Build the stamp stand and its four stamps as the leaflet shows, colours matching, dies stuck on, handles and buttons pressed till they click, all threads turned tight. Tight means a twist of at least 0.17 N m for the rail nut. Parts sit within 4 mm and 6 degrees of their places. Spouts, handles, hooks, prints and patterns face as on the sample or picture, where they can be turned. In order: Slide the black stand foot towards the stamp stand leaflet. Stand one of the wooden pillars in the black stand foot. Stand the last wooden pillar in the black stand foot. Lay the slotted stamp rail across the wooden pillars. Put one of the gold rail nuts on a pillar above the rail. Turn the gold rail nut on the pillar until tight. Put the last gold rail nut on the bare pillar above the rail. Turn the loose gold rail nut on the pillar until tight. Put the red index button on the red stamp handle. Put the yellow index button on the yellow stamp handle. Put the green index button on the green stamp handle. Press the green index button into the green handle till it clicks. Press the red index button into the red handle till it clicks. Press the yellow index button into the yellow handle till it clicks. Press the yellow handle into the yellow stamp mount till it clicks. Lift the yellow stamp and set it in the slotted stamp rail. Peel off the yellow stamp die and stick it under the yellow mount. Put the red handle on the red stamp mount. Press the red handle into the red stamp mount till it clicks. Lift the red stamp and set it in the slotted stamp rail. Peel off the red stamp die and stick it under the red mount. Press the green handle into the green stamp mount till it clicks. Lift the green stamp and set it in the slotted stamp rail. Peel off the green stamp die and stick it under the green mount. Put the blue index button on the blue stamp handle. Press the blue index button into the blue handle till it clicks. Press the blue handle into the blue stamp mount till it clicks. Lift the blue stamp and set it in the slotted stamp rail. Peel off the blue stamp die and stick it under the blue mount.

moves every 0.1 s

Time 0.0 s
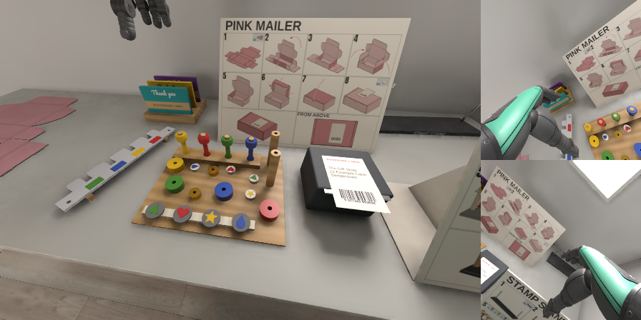C545 R592493301499600499503501600096t515488623i521606624m504606625r487607622l472604602e615494212 L464507324500600499498499400096t515512623i521394624m504394625r487393622l472396602e397498263 E501524

hold
R500497499 L500496499
R500490497e500490496 L500489498e503501506
R500482496501500500500e499480493 L500481497501500500500e504498508
R499474496e498471491 L500475496e506492505
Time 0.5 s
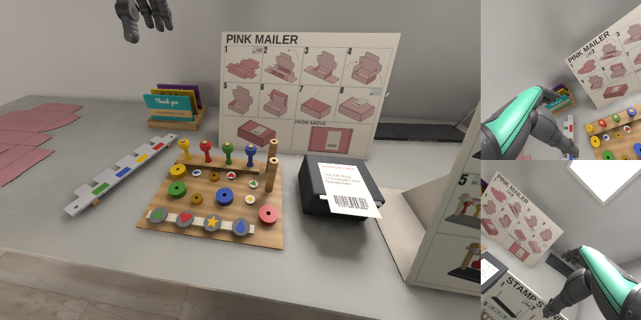C544 R592494302499600500503500600096t515488623i521606624m504606625r487607622l472604602e614495213 L464507326500600500498500400096t515512623i521394624m504394625r487393622l472396602e399504268 E501524

R500472497e496468493 L499473497e508489504
R500473499e497468494 L500473499e508486502
R500477501e498470494 L500477501500500500500e506484500
R500479501e498471494 L500479501e505484498
R500479500e498472494 L500480500e505484498
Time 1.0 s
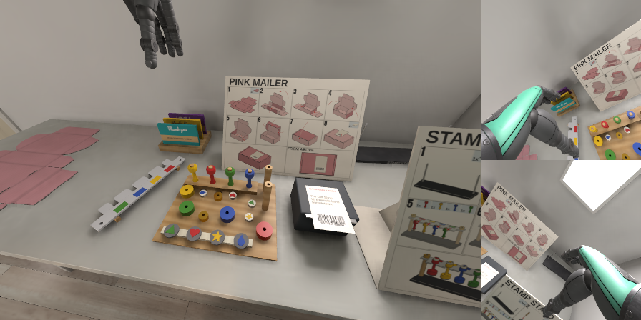C539 R592497310500600500503500600096t515488623i521606624m504606625r487607622l472604602e613496218 L465511334500600501498501400096t515512623i521394624m504394625r487393622l472396602e402513277 E501524

R500480500e499474494 L500481500e505484498
R500480501e499473495 L500480501e506484498
R500480501e498472495 L500480501e506484498
R499480501e498473496 L500480501e507485499
R499481501e498475497 L500482501e507487499
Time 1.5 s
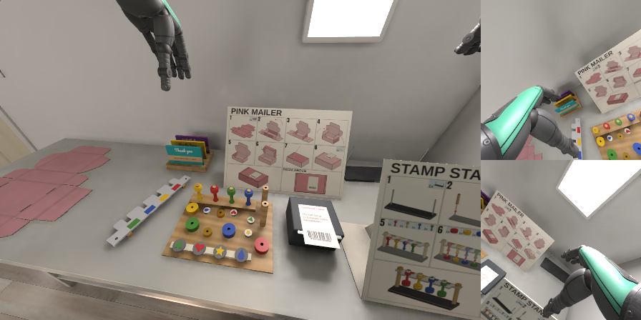C535 R592502318500600500503500600096t515488623i521606624m504606625r487607622l472604602e612497223 L465515341500600501498501400096t515512623i521394624m504394625r487393622l472396602e406520283 E501524

R500483502500500500500e499476498 L500484502499500500500e508489500
R501488503e500478497 L500489502e507492500
R500494503e501486499 L500495502e506500502
R500500501 L500501501e505504503
L500502501
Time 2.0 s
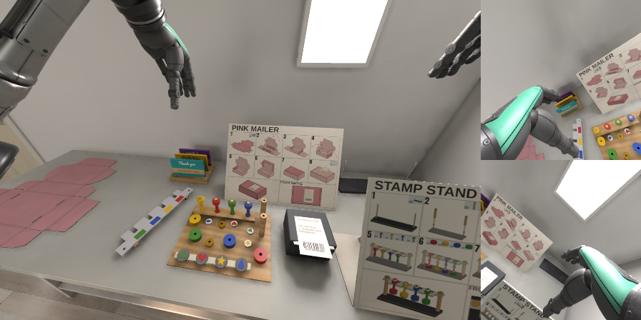C533 R593507323499600500503500600096t515488623i521606624m504606625r487607622l472604602e612497226 L465521346500600500498500400096t515512623i521394624m504394625r487393622l472396602e409527288 E501524

R500499501500500500500
hold
hold
E491500
E468501
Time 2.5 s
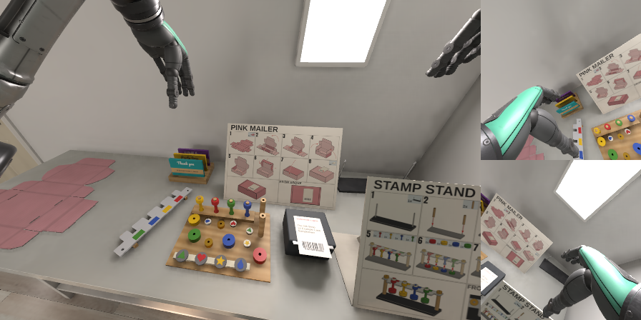C533 R591507324500600500501500600096t515488623i521606624m504606625r487607622l472604602e612497228 L463521346500600500499500400096t515512623i521394624m504394625r487393622l472396602e408527286 E500524

E434503
E400504
E374505
E361506
E363506
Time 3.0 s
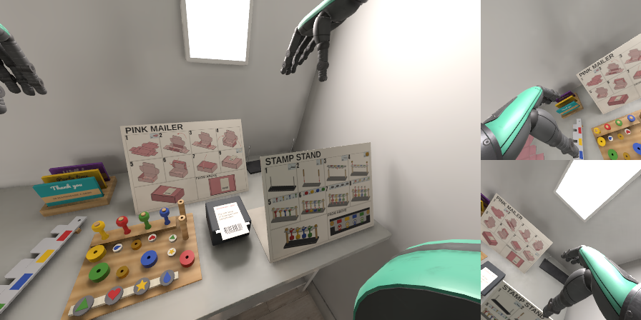C533 R525507359500600499448500586096t515488623i521606624m504606625r487607622l472604602e593497288 L404521310500600500552500415096t515512623i521394624m504394625r487393622l472396602e389527230 E468525

E379505
E409504
E445502
hold
hold
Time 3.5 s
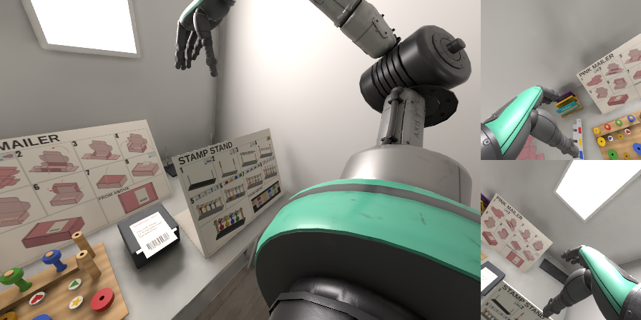C532 R472508360500600499420500559096t515488623i521606624m504606625r487607622l472604602e562498320 L379522268500600500581500441096t515512623i521394624m504394625r487393622l472396602e395528189 E446526

hold
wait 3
E503500
E518502
E546504
E581507
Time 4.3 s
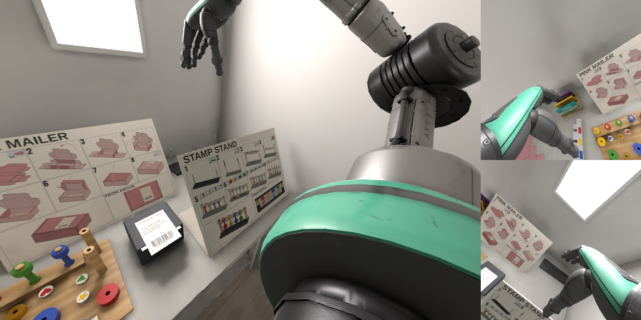C532 R479507361500600499423500564096t515488623i521606624m504606625r487607622l472604602e567497317 L382521275500600500577500436096t515512623i521394624m504394625r487393622l472396602e393527195 E449527

E613509
E636511
E647512
E645512
E629510
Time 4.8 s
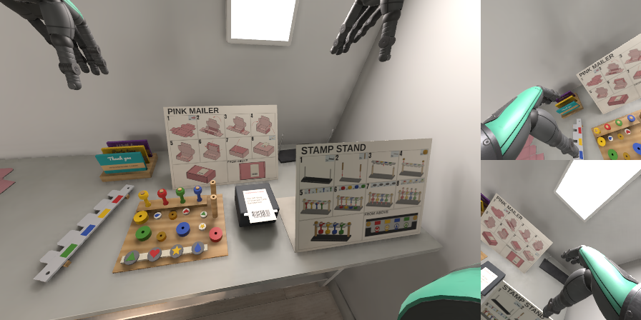C539 R567505343500600499479500598096t515488623i521606624m504606625r487607622l472604602e609495254 L437519336500600500521500402096t515512623i521394624m504394625r487393622l472396602e397525266 E488530

E601508
E564505
hold
hold
hold
